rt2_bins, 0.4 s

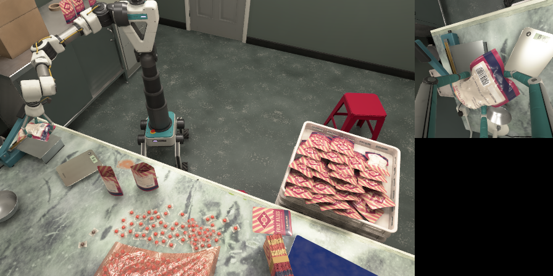R 635 -501 252, -1 -30 -95, 89 44 -15, 80, tips 0 -46 200, 41 24 199, -39 23 200. Base. Camera 1665 356 1349, -66 1 -75, 2 100 0

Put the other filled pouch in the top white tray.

0 128 128 128 128 128 128 160 128 128 128 128 128 128 128 128 128 134 199 147
